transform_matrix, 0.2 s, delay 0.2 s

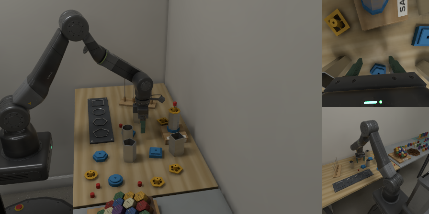R 595 38 850, 0 0 -100, -12 -99 0, 78. Base. Camera 391 -1177 1672, 20 84 -50, 98 -21 4
matrix: 0.993 -0.118 -0.001 0.595 -0.118 -0.993 -0.001 0.038 -0.001 0.001 -1.000 0.850; gripper: 0.078
base: 0.000 0.000 0.000

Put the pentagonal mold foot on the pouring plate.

matrix: 0.996 0.088 -0.003 0.582 0.088 -0.996 -0.002 0.038 -0.003 0.002 -1.000 0.849
